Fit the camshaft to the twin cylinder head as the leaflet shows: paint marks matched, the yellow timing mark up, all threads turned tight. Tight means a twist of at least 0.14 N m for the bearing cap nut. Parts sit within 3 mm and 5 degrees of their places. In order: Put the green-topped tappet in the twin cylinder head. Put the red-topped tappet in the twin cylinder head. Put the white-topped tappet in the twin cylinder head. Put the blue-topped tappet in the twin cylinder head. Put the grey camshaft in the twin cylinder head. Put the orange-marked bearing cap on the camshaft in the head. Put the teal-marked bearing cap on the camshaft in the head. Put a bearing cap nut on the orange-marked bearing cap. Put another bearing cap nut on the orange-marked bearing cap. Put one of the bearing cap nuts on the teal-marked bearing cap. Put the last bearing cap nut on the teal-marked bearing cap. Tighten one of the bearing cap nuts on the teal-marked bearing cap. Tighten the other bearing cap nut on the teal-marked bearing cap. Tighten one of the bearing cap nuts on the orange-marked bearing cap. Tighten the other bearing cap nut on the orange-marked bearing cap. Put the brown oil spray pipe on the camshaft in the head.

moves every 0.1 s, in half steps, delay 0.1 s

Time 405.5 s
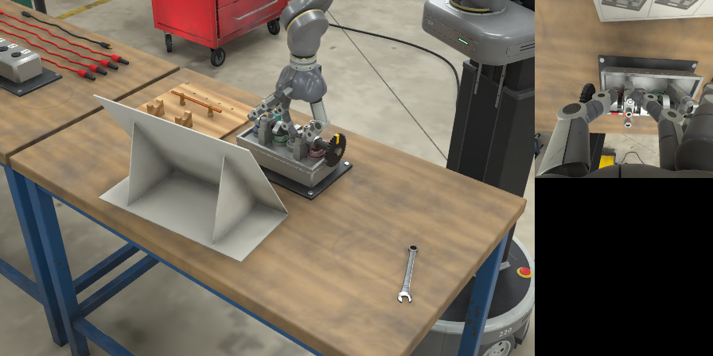C536 R516717597499600500422499562023t500478676i530624657m500525680r470623659e565569633

R474502541m500492497
R472502525m500497499
hold
hold
Rt500503499m500501500
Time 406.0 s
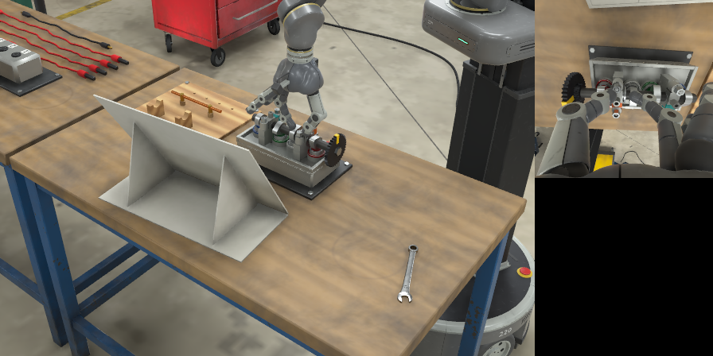C536 R514717605500600500422500562021t500475677i530624657m500519678r470623659e564569637

R494502498
R482500482t500504499
R473500465
R493500454t500506498
R528502464t500507498
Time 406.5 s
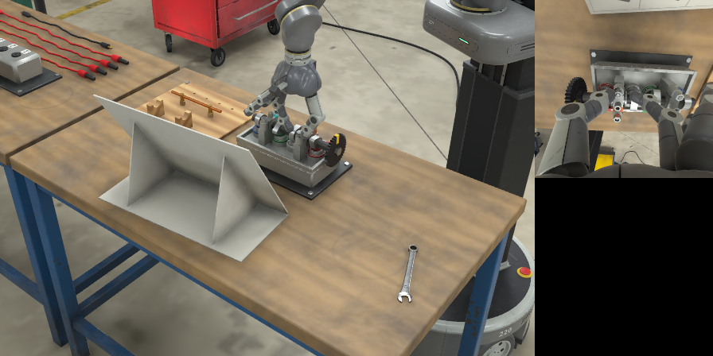C536 R512717601500600500422500562023t500474677i530624657m500520678r470623659e563571635

R545500497t500502499e516486498
R532498526t500499500e510482517
R504502543m500494499
R471500538m500491499
R458502507t500499501m500496500
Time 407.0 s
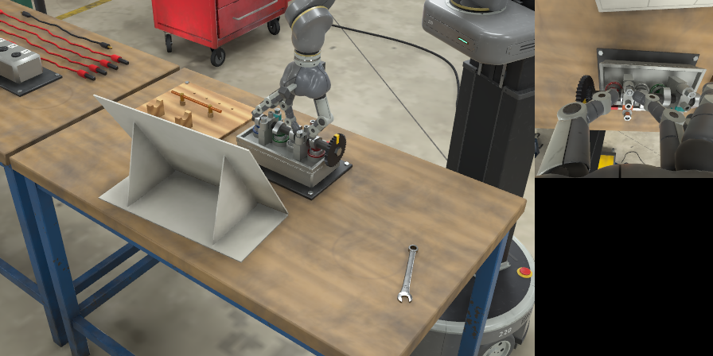C536 R517717602499600500422499562021t500479675i530624657m500523678r470623659e565568636

R468502474m500499500
R493500458m500501500
R528500464t500505499
R543500496
R532498526
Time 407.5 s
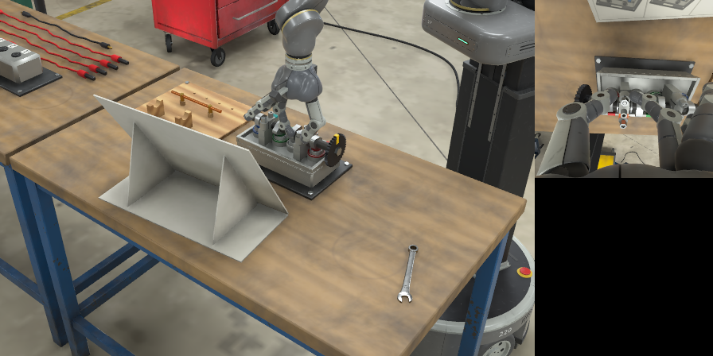C536 R515718597500600500422500562020t500477676i530624657m500520678r470623659e564570633

R506502544m500495498
R473502539501500498500m500492498
R458504507
R465502475m500499500
R493500458
